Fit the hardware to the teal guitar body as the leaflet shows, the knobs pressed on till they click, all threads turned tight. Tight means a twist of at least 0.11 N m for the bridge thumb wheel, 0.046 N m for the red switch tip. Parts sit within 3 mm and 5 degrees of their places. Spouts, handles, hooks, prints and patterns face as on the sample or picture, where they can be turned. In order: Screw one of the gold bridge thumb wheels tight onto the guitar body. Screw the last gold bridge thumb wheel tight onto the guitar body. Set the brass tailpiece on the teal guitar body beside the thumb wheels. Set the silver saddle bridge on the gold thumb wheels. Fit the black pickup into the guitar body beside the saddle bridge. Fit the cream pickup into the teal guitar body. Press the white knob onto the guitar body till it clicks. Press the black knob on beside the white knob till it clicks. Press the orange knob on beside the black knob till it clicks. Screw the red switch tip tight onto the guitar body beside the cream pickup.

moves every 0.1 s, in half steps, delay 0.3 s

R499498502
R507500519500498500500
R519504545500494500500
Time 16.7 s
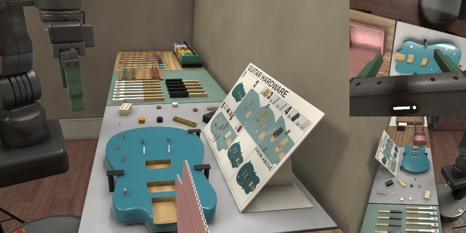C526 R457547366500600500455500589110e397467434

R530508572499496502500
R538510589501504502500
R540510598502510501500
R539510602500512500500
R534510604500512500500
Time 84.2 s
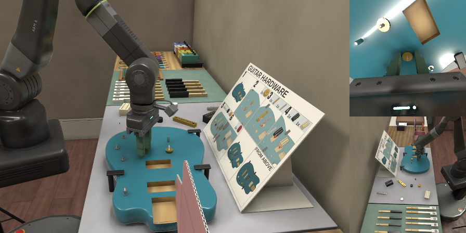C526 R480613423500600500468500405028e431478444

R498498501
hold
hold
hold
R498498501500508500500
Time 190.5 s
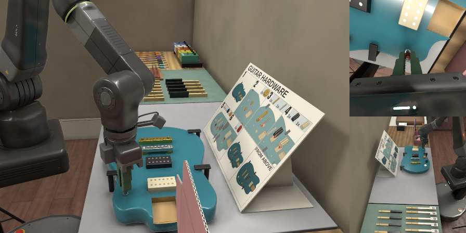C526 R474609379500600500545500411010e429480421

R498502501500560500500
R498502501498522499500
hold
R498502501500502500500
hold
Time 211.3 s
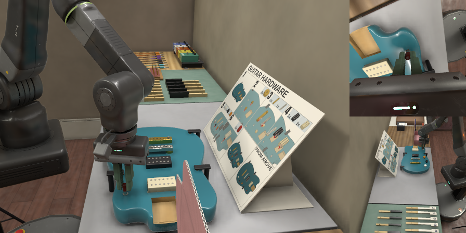C526 R474609379501600500402501520010e429480421

R499500502500610500500
R499500502500612500500
R499500502500612500500
R499500502501610498500
R500500500501610498500
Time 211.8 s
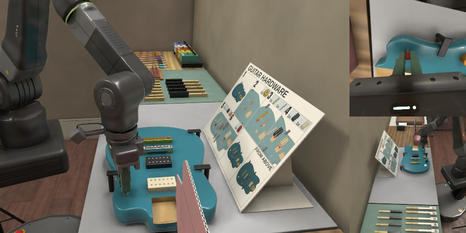C526 R474609379500600500468500595010e430481421

R500500500500612500500
R500500500500612500500
R500500500501610498500
R500500500500610500500
R500500500498612499500
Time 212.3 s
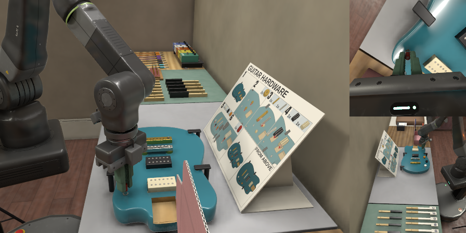C526 R474609379499600500566500575010e430481421

R498500499498612499500
R498500499498610499500
R498500499498610499500
R498500499500612500500
R498500499500612500500
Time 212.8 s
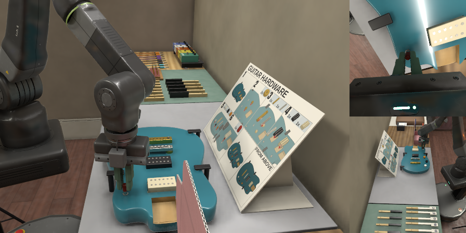C526 R474609379500600500598500481010e430481421

R499500502498612499500
R499500502498612499500
R499500502500612500500
R500500500500606500500
R500500500500568500500
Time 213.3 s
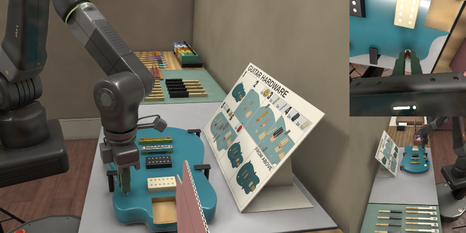C526 R474609379500600500534500406011e430481421

hold
hold
hold
R498498501498500499513
hold
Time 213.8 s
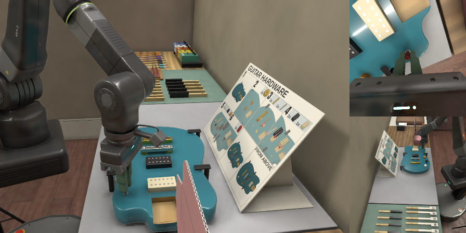C526 R474609379500600501474500403010e430481421

hold
hold
R498498501500500500500
hold
hold
hold
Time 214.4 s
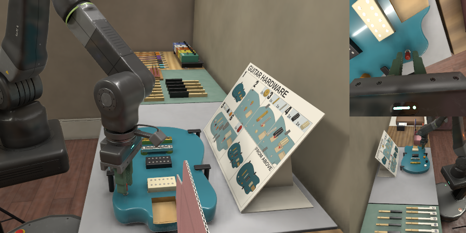C526 R474609379500600500474500404023e430481421

R500470500499500498500
R498440501499500496500
R490420508
R479418515498502499500
R469424523499502502500
R461434529501500502500
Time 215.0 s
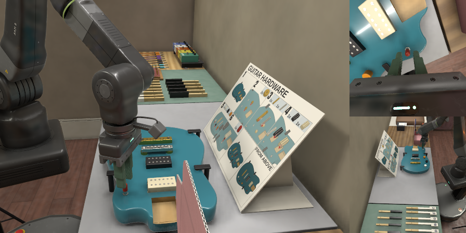C526 R474603379501600500474500404023e425478423

R461448529501498502500
R468462525
R484480514
R495494505
hold
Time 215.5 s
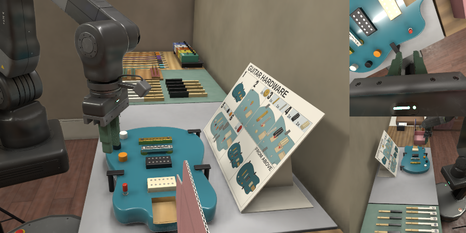C526 R466584385501600500473500404023e409470433

hold
hold
hold
hold
hold
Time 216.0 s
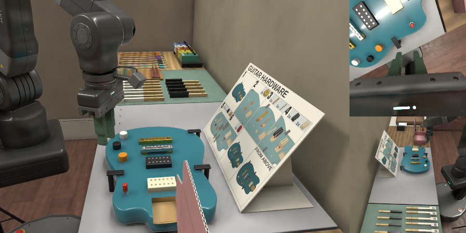C526 R464582386500600500474500404023e406469435

hold
hold
hold
hold
hold
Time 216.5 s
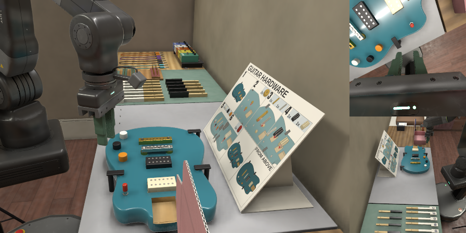C526 R464582386500600500474500404023e406469435

hold
hold
hold
hold
hold
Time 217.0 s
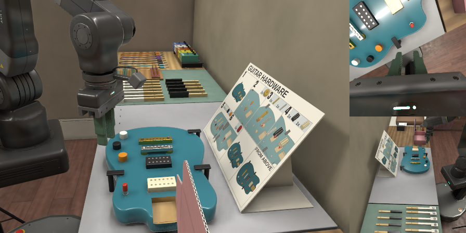C526 R464582386500600500474500404023e406469434

done
